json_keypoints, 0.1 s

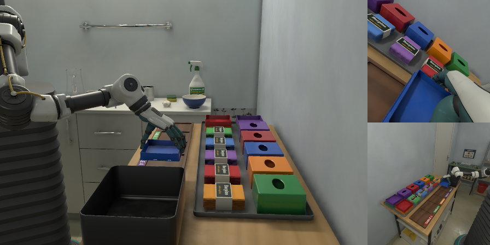R 428 -498 105, 0 0 -100, 87 -50 0, 96, tips 15 -19 120, 21 111 121, 4 110 123, -13 110 121, -28 103 103. Base. Camera 52 -1472 486, 40 87 -28, 91 -42 -1
{"arm": {"points": [427.8, -498.1, 224.8, 378.1, -468.8, 104.6, 478.6, -526.8, 104.9], "thumb": [15.2, -18.9, 119.5], "index": [21.1, 111.3, 120.9], "middle": [4.1, 110.3, 123.1], "ring": [-12.6, 109.5, 120.7], "little": [-27.7, 103.4, 102.7]}, "base": [0.0, 0.0, 0.000]}

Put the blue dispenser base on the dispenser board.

{"arm": {"points": [428.5, -497.7, 224.9, 378.6, -468.5, 104.8, 479.0, -526.5, 105.0], "thumb": [12.7, -9.4, 121.6], "index": [20.8, 102.2, 124.4], "middle": [4.7, 105.4, 124.1], "ring": [-12.3, 102.1, 122.6], "little": [-27.6, 103.3, 102.7]}, "base": [-13.3, -8.7, 0.000]}
